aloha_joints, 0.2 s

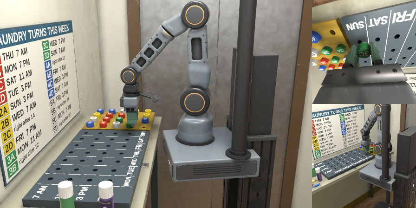R joints 18 -5 143 -1 42 -6, 307 -80 96, 0 -1 -100, 18 98 -1, 32. Torso joints 540. Base. Camera 328 1158 540, -9 -95 -29, -99 10 -2
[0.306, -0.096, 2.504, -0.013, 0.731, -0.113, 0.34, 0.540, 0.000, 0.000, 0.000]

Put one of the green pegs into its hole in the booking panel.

[0.117, -0.066, 2.473, -0.001, 0.730, 0.067, 0.01, 0.540, 0.000, 0.000, 0.000]
